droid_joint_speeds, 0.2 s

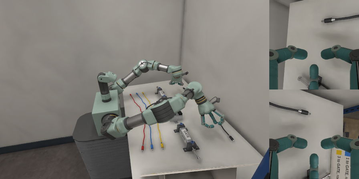R joints 127 25 -123 74 -130 108 -61, 651 -327 102, 37 -54 -75, -48 -81 35, 30, tips 0 -23 133, 20 12 132, -20 11 133. L joints 126 11 -125 66 -126 118 -54, 639 234 102, 27 59 -76, 61 -72 -34, 30, tips 0 23 132, 19 -12 133, -20 -11 132. Torso joints 90. Base. Camera 166 -866 718, 7 87 -49, 99 -13 -9

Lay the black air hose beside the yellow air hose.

[-0.40, -0.25, 0.05, -0.80, 0.05, -0.30, -0.22, 0.79, 0.000, 0.000, 0.000, 0.000, 0.000, 0.000, 0.000, 0.000, 0.000, -0.36, -0.17, 0.02, -0.67, -0.01, -0.40, -0.28, 0.79, 0.000, 0.000, 0.000, 0.000, 0.000, 0.000, 0.000, 0.000, 0.000, 0.000, 0.000, 0.000, 0.00]
